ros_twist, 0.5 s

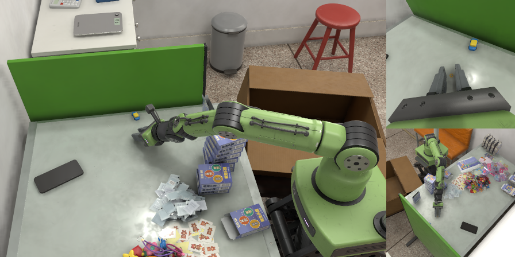R 573 -405 772, 56 -57 -60, -71 -71 1, 24. Camera 545 588 1836, -12 -68 -73, -99 16 1

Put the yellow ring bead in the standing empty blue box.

twist: {linear: {x: 0.001, y: 0.000, z: -0.007}, angular: {x: 0.00, y: 0.00, z: 0.00}}
gripper: {position: 0.008}
